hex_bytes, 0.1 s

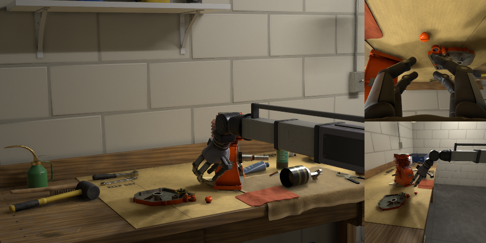R 74 435 1729, -29 81 50, -86 0 -51, 34, tips 18 -25 147, 18 25 146, -18 25 147, -18 -25 147. Camera 531, 0 14 99, 100 2 0

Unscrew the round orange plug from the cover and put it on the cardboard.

7BA80079F801839800B99800800800800800800800800800800800800
